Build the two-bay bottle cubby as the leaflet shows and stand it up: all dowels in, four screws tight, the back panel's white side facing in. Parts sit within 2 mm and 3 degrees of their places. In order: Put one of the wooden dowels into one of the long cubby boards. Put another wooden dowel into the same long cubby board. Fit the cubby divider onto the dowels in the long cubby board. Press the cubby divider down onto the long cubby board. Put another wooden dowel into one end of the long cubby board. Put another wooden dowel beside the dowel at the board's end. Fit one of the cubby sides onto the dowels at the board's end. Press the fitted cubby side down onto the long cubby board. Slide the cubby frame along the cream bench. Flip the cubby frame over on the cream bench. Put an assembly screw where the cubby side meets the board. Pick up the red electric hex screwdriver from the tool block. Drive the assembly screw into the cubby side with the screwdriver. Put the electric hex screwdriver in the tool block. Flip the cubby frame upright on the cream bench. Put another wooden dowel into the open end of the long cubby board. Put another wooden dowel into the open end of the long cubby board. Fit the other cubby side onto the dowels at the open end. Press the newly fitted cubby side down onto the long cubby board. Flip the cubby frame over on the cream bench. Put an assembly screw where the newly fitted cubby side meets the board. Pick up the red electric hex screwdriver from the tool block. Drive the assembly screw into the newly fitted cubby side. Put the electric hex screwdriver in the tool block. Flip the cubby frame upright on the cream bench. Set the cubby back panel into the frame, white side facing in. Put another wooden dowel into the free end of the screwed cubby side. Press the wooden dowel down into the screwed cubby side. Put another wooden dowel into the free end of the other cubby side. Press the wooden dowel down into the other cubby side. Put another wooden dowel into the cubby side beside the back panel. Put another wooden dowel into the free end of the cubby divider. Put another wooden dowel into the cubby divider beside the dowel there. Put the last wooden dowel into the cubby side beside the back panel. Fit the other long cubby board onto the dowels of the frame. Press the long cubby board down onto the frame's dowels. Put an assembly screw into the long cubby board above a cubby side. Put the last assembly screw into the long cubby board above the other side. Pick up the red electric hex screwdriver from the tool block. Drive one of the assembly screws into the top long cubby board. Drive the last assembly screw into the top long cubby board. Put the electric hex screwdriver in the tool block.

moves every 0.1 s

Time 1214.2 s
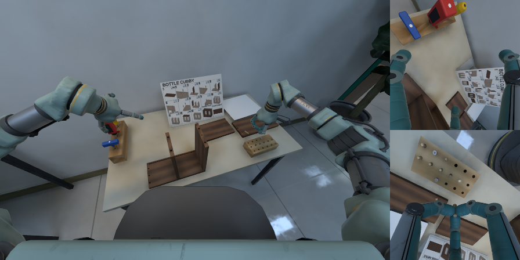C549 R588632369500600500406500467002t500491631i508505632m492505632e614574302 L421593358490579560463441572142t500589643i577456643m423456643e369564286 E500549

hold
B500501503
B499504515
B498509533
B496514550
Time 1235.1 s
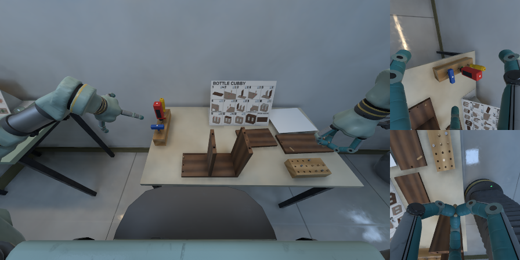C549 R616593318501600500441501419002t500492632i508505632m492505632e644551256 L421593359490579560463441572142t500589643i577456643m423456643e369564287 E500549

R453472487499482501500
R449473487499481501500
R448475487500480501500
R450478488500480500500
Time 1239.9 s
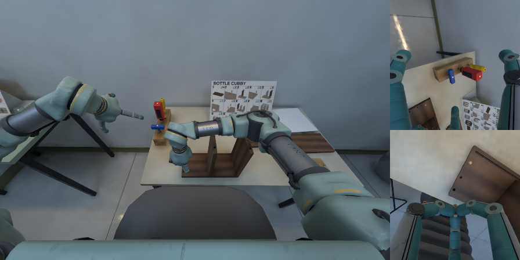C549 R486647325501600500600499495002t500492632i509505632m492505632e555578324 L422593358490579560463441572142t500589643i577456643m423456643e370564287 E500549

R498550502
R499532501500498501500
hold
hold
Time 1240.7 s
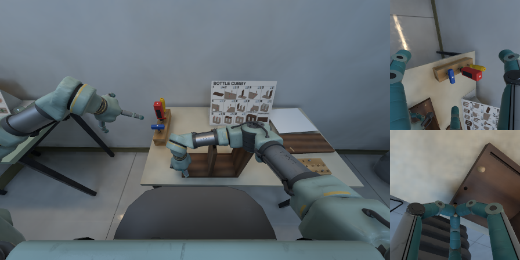C549 R485661326500600500600500497002t500492632i509505632m492505632e554586321 L422593358490579560463441572142t500589643i577456643m423456643e370564287 E500549

R502501498e501507497
R502504497500500501500e502508497
R503506497e502507497
R502506497t500520483i473485470m527485468e501506497
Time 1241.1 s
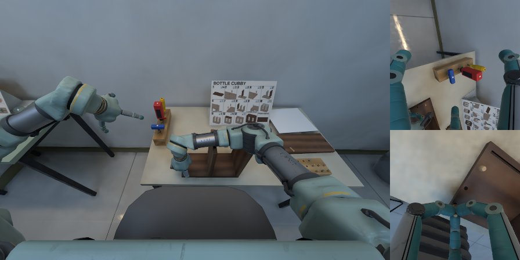C549 R486662325500600500600500498002t500492632i509505632m492505632e554588320 L422593358490579560463441572142t500589643i577456643m423456643e370564287 E500549

R501504499
R500503500
R500501500
R501502499
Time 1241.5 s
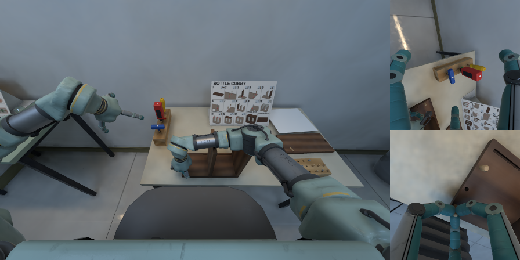C549 R486664325500600500600500498002t500492632i508506632m492505632e554589320 L422593358490579560463441572142t500589643i577456643m423456643e370564287 E500549

R501506499
R501511499
R501513499
R502514499
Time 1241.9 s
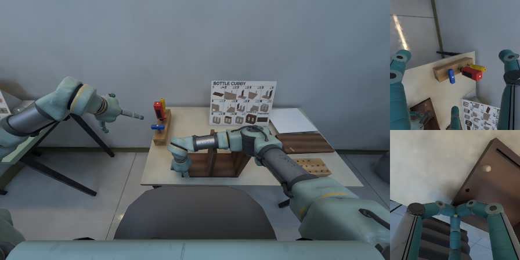C549 R485665326500600500600500498002t500492632i509506632m492505632e554590320 L422593359490579560463441572142t500589643i577456643m423456643e370564287 E500549

R502513499
Rt500520481i474484470m526484470
hold
hold
R502504499
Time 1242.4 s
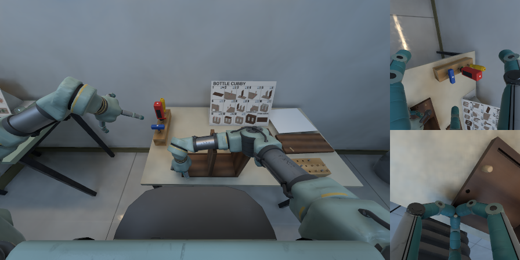C549 R485666326499600500600501498003t500492631i509506631m492505632e554591320 L421593359490579560463441572142t500589643i577456643m423456643e370565288 E500549

R502500499t500516487i479487479m521487479
R502499499t500506496i491495494m509495494
Rt500499500i500501500m500500501
Rt500498500i501501500m498501500
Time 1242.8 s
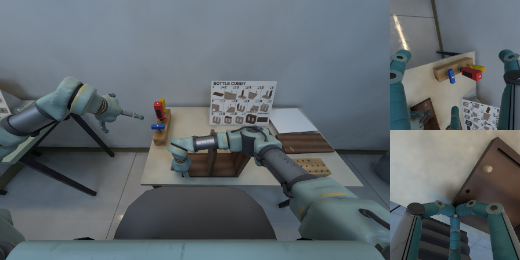C549 R486666326500600500600500498004t500491632i509506632m492505632e554590320 L422593359490579560463441572142t500589643i577456643m423456643e370564287 E500549

Rt500496500i503502500m497502500
Rt500496499i503502499m496502499
Rt500493500i506503500m494503500
Ri504502501
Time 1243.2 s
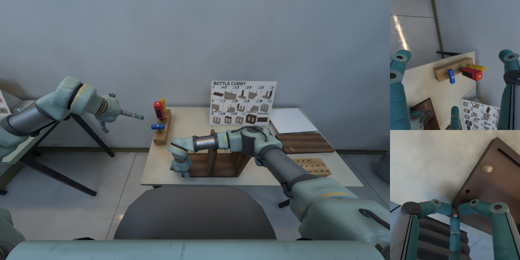C549 R486666326500600500600500498015t500485632i513508632m487508632e554590320 L422593359490579560463441572142t500589643i577456643m423456643e370564287 E500549

Ri503501501
Rt500499501
R502497499
R502485499
R502470499
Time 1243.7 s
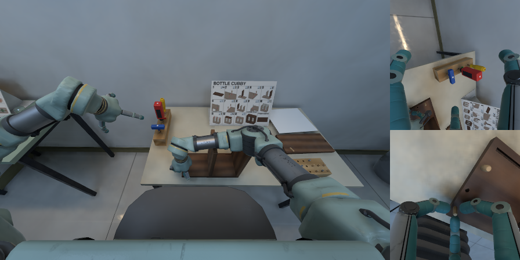C549 R486664325500600500600500498019t500482633i515509632m484509632e554590320 L422593359490579560463441572142t500589643i577456643m423456643e370564287 E500549

R502451500
R503438500501501500500
R506430500e509458515
R509427500501502500500e511457513
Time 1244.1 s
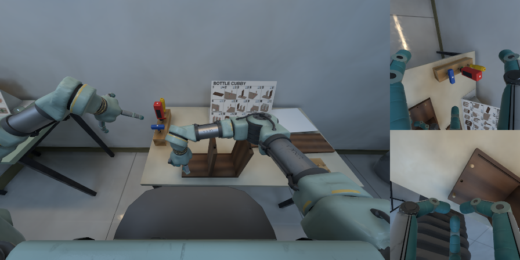C549 R487645326499600501600501497019t500482633i515509632m484509632e556579324 L422593358490579560463441572142t500589643i577456643m423456643e370564287 E500549

R511433501501502501500
R512441502501502501500
R516445503502503501500
R519445504502504501500
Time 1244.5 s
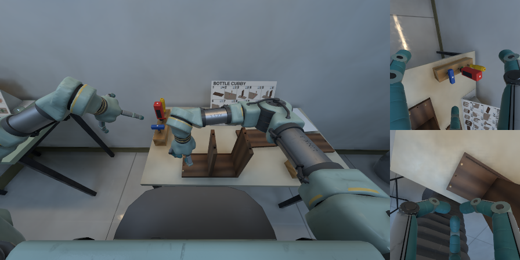C549 R490627327498600503600502494019t500482633i515509632m484509632e561567327 L422593358490579560463441572142t500589643i577456643m423456643e370564287 E500549

R522446505503505502500
R524450505503505502500
R527455505503505503500
R529457507503506503500
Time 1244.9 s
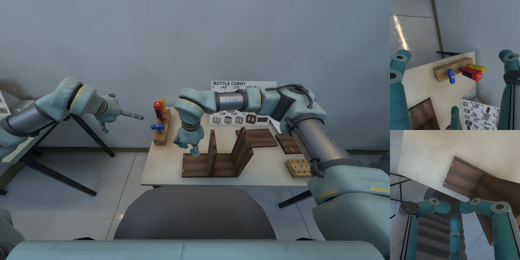C549 R498611329496600506599505489019t500482633i515509632m484509632e569556327 L422593358490579560463441572142t500589643i577456643m423456643e370564287 E500549

R534459508504507503500
R538460509505508504500e540481491
R541463510505508504500
R542467510505508505500
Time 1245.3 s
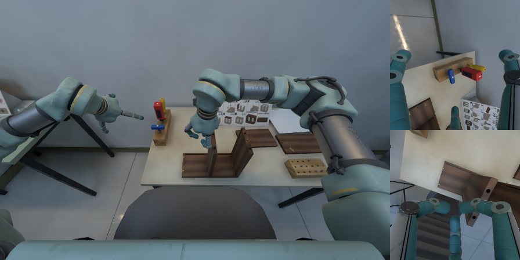C549 R509600332492599512598510481019t500482633i515509632m484509632e581550325 L421594358490579560463441572142t500589643i577456643m423456643e370565287 E500549

R542472510505508504500
R543476510505509505500
R545479511505510505500
R549481513505510506500
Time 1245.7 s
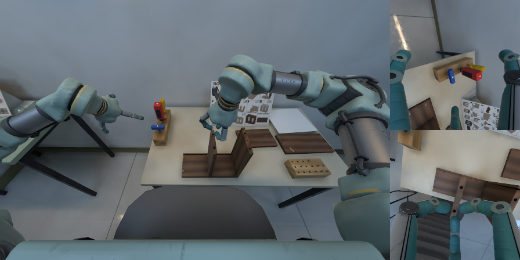C549 R522592336488598518595516472019t500482633i515509632m484509632e596547319 L421594358490579560463441572142t500589643i577456643m423456643e370565286 E500549

R551484513506510506500
R552486513506510507500
R550489512506510507500
R549492512505510507500
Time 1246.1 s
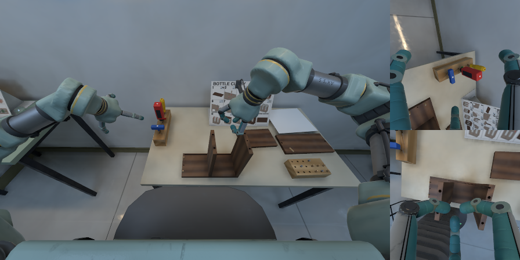C549 R538588340484595526590525463019t500482633i515509632m484509632e612547308 L421594358490579560463441572142t500589643i577456643m423456643e370565286 E500549

R549494512505510507500
R551496513505510507500
R553498513505510508500
R554500514505510508500
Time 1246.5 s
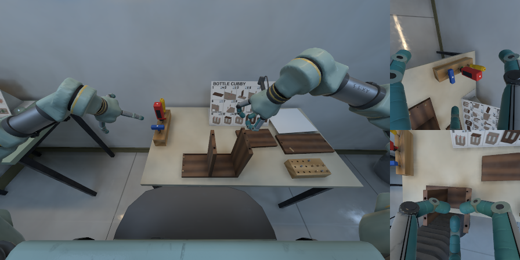C549 R553587345479592533583534456019t500482633i515509632m484509632e625550296 L421594359490579560463441572142t500589643i577456643m423456643e370565286 E500549

R552502513505510508500
R549503513505510508500
R548504512505509508500
R547505512504509508500
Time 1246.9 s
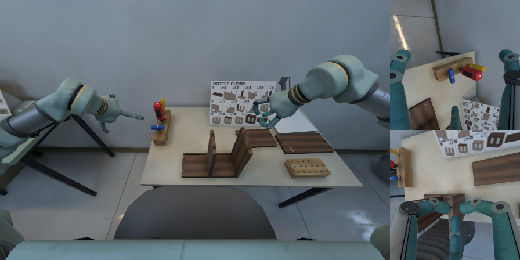C549 R568589349475588540574544450019t500482633i515509632m484509632e634554283 L421594359490579560463441572142t500589643i577456643m423456643e369565287 E500549

R549507512504509508500
R550509513504509508500
R550510513505509509500
R549512512504509509500
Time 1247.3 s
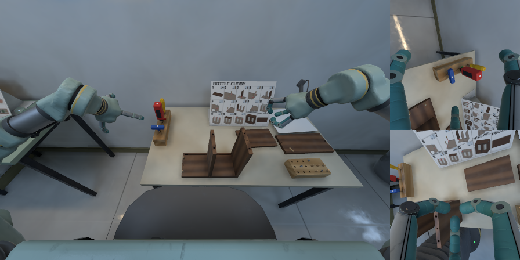C549 R584592354471584546565553445019t500482633i515509632m484509632e639556271 L421594359490579560463441572142t500589643i577456643m423456643e369565287 E500549

R546512512504509508500
R544513511504508508500
R542514511504507508500
R540515510503507508500
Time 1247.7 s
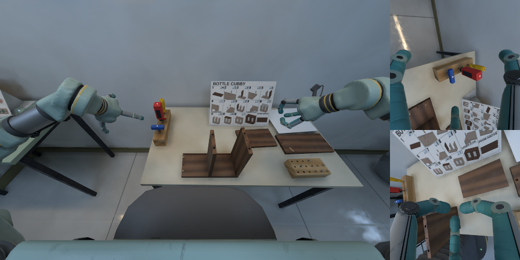C549 R598596358467579552555560442019t500482633i515509632m484509632e642557262 L421594359490579560463441572142t500589643i577456643m423456643e369565287 E500549

R536516509503506507500
R530516507502505506500
R520512504502504504500
hold
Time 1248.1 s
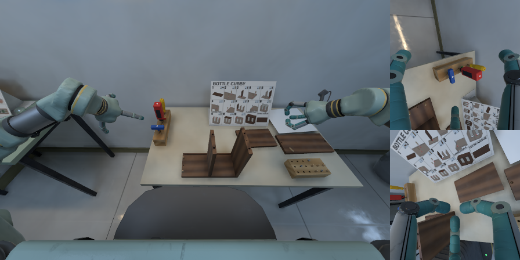C549 R607601360465576555548565441019t500482633i515509632m484509632e643558259 L421594359490579560463441572142t500589643i577456643m423456643e369565287 E500549

R503502500501501500500
hold
hold
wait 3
R498499498
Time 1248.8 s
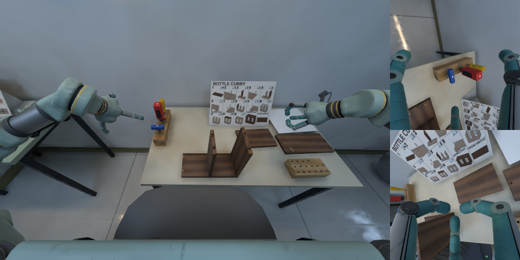C549 R607601360466576556547565441019t500482633i515509632m484509632e643558258 L421594359490579560463441572142t500589643i577456643m423456643e369565287 E500549

hold
hold
hold
hold
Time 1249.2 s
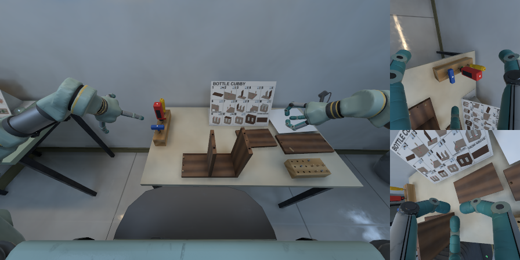C549 R607602360466576556547565441019t500482633i515509632m484509632e643558258 L421594359490579560463441572142t500589643i577456643m423456643e369565287 E500549

B502497493
B506491481
B511484467
R504501501 B515478454
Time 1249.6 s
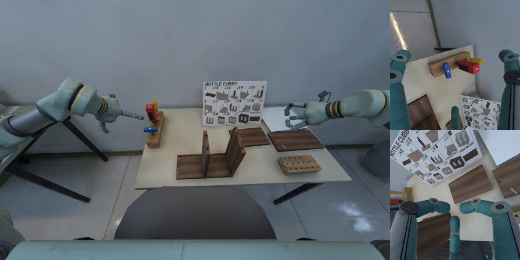C549 R608601361466576556548565441019t500482633i515509632m484509632e643558261 L422594359491579560463441572142t500589643i577456643m423456643e369565285 E500549

B518472442
B520468433
B522465427
B523463422
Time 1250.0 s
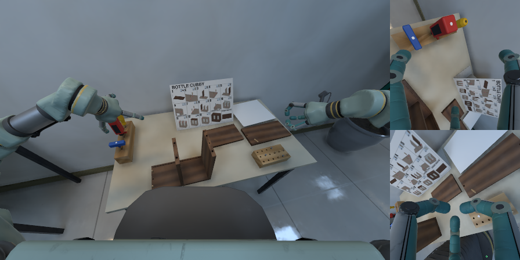C549 R607602360466576556547565441019t500482633i515509632m484509632e640558261 L421594359490579560463441572142t500589643i577456643m423456643e366565281 E500549

B523461420
B522462422
B521464426
B520468433
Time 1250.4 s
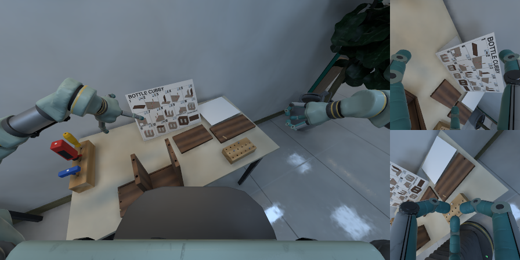C549 R607602360466576556547565441019t500482633i515509632m484509632e640558260 L421594358490580560463441572142t500589643i577456643m423456643e366565282 E500549

B518472442
B515478453
B511484465
B506490479
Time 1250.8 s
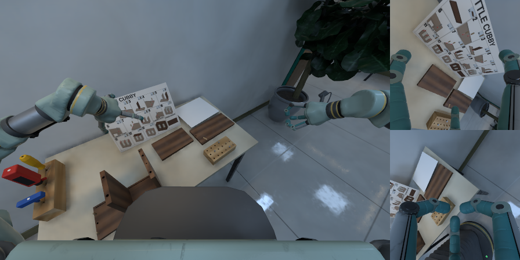C549 R606602360465576556547565441019t500482633i515509632m484509632e641558258 L420594358490579560463441572142t500589643i577456643m423456643e367565284 E500549

hold
hold
hold
hold
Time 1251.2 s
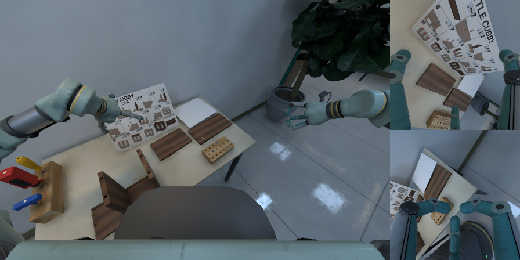C549 R607601360466576556548565441019t500482633i515509632m484509632e643558259 L421594359490579560463441572142t500589643i577456643m423456643e370565287 E500549

hold
hold
hold
hold
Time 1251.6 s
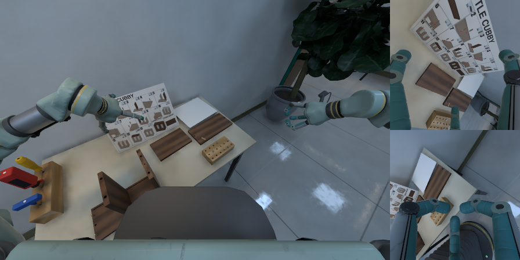C549 R607602360466576556547565441019t500482633i515509632m484509632e643558258 L421594359490579560463441572142t500589643i577456643m423456643e369565287 E500549

hold
hold
hold
hold
hold
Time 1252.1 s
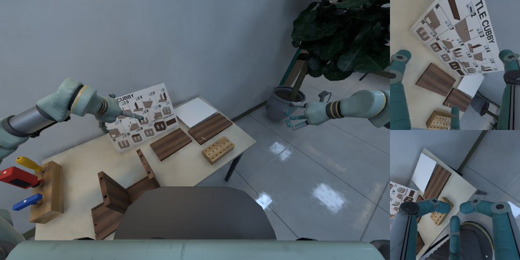C549 R607601360466576556547565441019t500482633i515509632m484509632e643558258 L421594359490579560463441572142t500589643i577456643m423456643e369565287 E500549

L501501500499499499500
L503505501498496496500
L505512504497493493500e506504508
L509519507495489489500e508506511
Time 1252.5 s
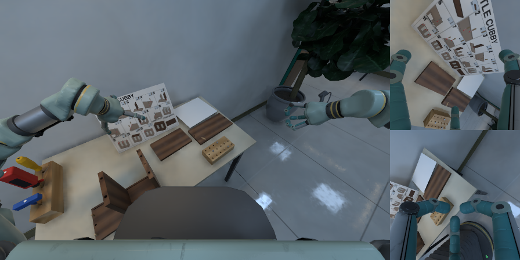C549 R607601360466576556547565441019t500482633i515509632m484509632e643558258 L422596360491581558457445571142t500589643i577456643m423456643e370566288 E500549

L512527509493484486500e513507516
L516533511491480483500e516510519
L519540511489476482500e519511522
L522545512487472481500e521511524
